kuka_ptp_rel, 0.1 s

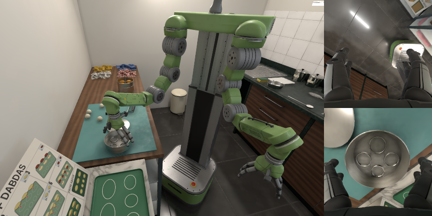R joints 7 9 29 73 123 145 22, 534 -250 64, -1 0 -100, -7 100 0, 126, tips 19 -92 134, 18 93 134, -18 94 134, -18 -93 135. L joints 44 -21 58 76 61 -149 107, 344 454 83, 0 0 -100, 0 -100 0, 126, tips 18 74 147, 18 -74 147, -18 -74 147, -18 74 147. Torso joints 711. Base. Camera 927 346 708, -68 -50 -54, -61 79 3

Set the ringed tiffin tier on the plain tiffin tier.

R: PTP_REL {A1 0.00, A2 0.19, A3 -0.83, A4 0.07, A5 0.86, A6 -1.14, A7 0.86}
